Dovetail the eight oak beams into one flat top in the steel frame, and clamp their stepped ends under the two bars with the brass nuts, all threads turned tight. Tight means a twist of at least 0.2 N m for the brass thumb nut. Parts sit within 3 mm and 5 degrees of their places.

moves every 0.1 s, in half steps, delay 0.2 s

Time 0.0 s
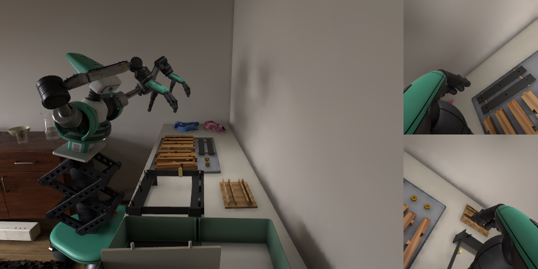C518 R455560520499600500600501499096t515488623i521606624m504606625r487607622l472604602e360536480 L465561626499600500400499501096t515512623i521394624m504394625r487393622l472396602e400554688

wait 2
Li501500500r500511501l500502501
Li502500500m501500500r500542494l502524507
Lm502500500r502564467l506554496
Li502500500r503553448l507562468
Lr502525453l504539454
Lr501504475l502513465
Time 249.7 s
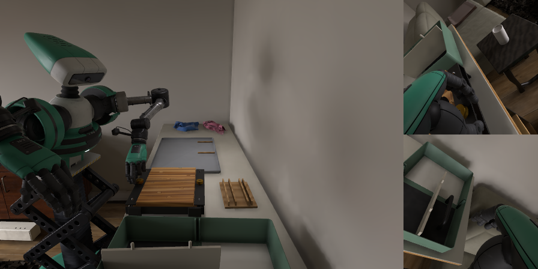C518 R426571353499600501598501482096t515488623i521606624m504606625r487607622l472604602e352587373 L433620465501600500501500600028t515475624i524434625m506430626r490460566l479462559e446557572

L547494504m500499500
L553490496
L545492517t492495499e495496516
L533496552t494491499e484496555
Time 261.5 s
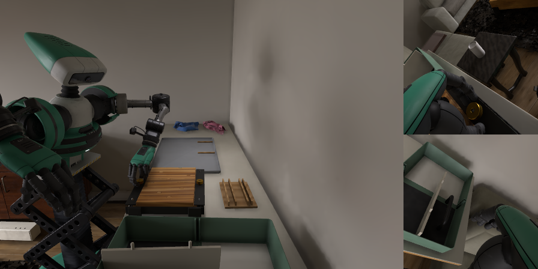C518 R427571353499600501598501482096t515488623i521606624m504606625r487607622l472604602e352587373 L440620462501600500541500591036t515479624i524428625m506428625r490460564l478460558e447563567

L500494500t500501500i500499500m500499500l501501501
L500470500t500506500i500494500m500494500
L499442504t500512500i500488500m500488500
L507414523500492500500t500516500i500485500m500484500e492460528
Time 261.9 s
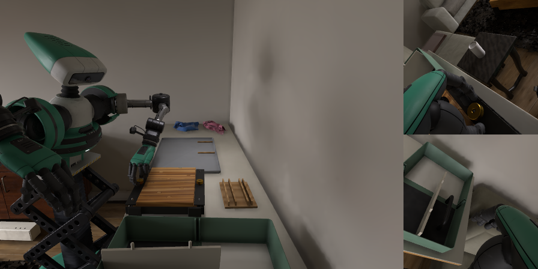C518 R427571353499600501598501482096t515488623i521606624m504606625r487607622l472604602e352587373 L440620462501600500541500591036t515479624i524427625m506428625r490459566l478460559e447563567

L516398543500484500500t500512500e483452552
L525396567500476500500m500494500e472456570
L531408585501470502500e461462582
L538432601501464502500e449476592
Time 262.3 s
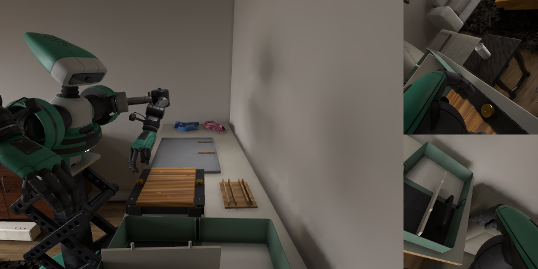C518 R427571353499600501598501482096t515488623i521606624m504606625r487607622l472604602e352587373 L442600468501600499533500594068t515495624i524412625m507411625r490459566l479461560e444553577

L544454612501460502500e437490600
L546478620501458502500e428504598
L547494622501456502500e423514589
L547502622501456502500e418516580
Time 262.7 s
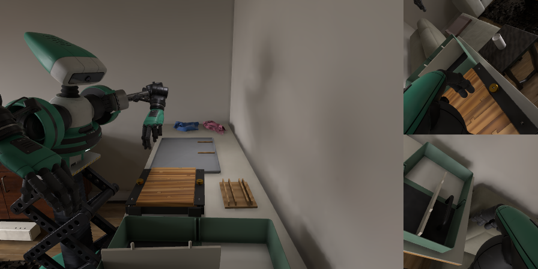C518 R427571353499600501598501482096t515488623i521606624m504606625r487607622l472604602e352587373 L450588487501600499511501599070t515496624i524411625m507411625r490459566l479461560e435550592

L547500617503458501500
L540500599503464501500
L527502573502474499500
L517500541502486499500
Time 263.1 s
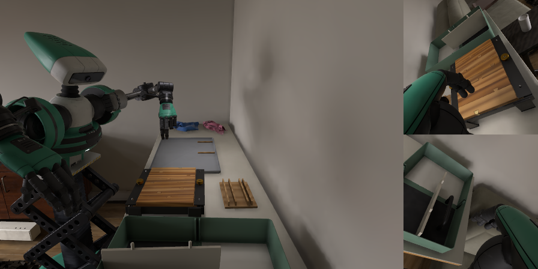C518 R427571353500600501598501482096t515488623i521606624m504606625r487607622l472604602e352586373 L460587512500600499479501598070t515496624i524411625m507411625r490459566l479461560e418553609

hold
hold
L499502498500500500500
hold
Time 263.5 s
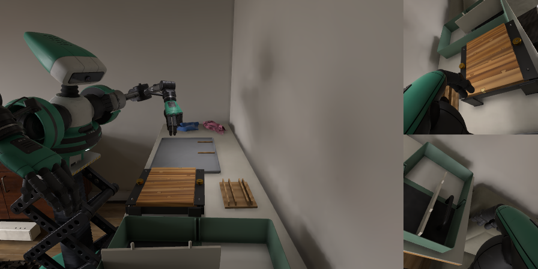C518 R427571353499600501598501482096t515488623i521606624m504606625r487607622l472604602e352586373 L464587522500600500467500595070t515496624i524411625m507411625r490459566l479461560e412555614

hold
hold
hold
hold
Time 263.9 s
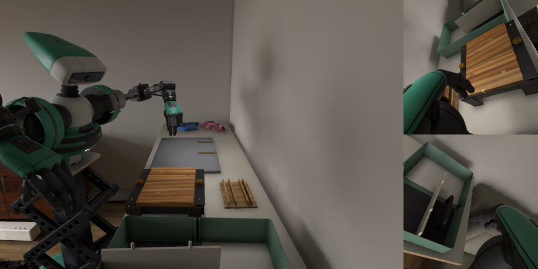C518 R427571353499600501598501482096t515488623i521606624m504606625r487607622l472604602e352586373 L464587522500600500467500595070t515496624i524411625m507411625r490459566l479461560e412555614

hold
hold
hold
hold
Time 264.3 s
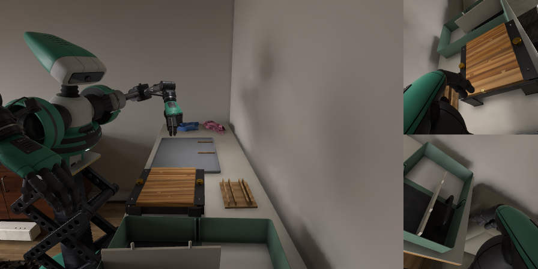C518 R427571353499600501598501482096t515488623i521606624m504606625r487607622l472604602e352586373 L464587522500600500467500595070t515496624i524411625m507411625r490459566l479461560e412555614

hold
hold
hold
hold
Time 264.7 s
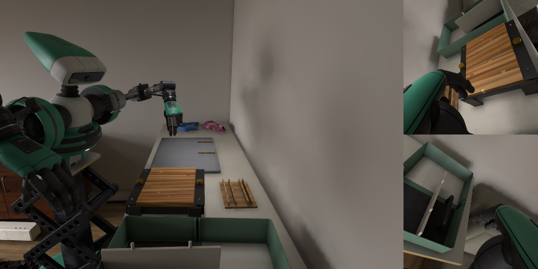C518 R427571353499600501598501482096t515488623i521606624m504606625r487607622l472604602e352586373 L464587522500600500467500595070t515496624i524411625m507411625r490459566l479461560e412555614

done
